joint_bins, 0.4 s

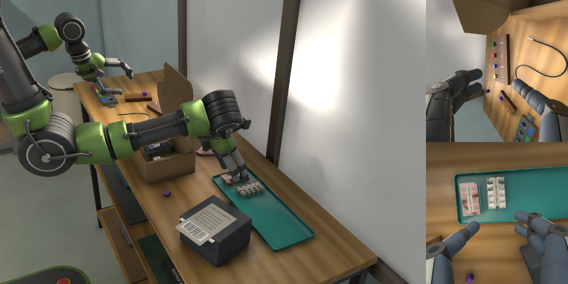R joints 14 8 94 42 -95 74, 574 -262 88, 33 -1 -94, 2 -100 2, 52, tips 0 -35 145, 12 34 146, -12 34 147. L joints 0 -21 132 0 -97 0, 454 221 161, 81 0 -59, -59 0 -81, 44, tips 0 32 145, 12 -30 146, -12 -30 146. Torso joints 667. Base. Camera 117 -989 682, 42 75 -51, 88 -47 3

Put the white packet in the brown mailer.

125 145 93 126 144 120 106 128 128 128 128 128 128 128 128 128 128 127 129 128 128 128 91 128 128 128 128 128 128 128 128 128 128 128 128 128
